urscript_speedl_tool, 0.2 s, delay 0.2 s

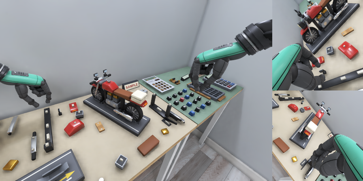R 207 173 312, 1 100 0, -85 1 53, 0, tips 15 42 123, 24 51 125, 5 50 124, -10 41 60, -22 41 55. L -338 307 357, 6 100 3, -77 6 -64, 9, tips 15 -29 125, 15 -64 125, 6 -43 74, -10 -40 66, -21 -39 60. Base. Camera 425, 4 54 84, 100 -7 0

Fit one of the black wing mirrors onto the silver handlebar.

speedl(in_tool([0.006, -0.003, -0.038, -0.01, 0.00, -0.18]), a=5) # right
rq_move(255) # right
set_thumb([0.000, 0.000, 0.000]) # right
set_index([-0.002, -0.009, -0.003]) # right
set_middle([-0.002, -0.006, -0.002]) # right
set_ring([0.000, 0.000, 0.000]) # right
set_little([0.000, 0.000, 0.000]) # right
speedl(in_tool([-0.056, -0.056, 0.075, 0.01, -0.01, 0.05]), a=5) # left
rq_move(228) # left
set_thumb([0.000, 0.000, 0.000]) # left
set_index([0.000, 0.000, 0.000]) # left
set_middle([0.000, 0.000, 0.000]) # left
set_ring([0.000, 0.000, 0.000]) # left
set_little([0.000, 0.000, 0.000]) # left
set_base([0.000, 0.000, 0.00])
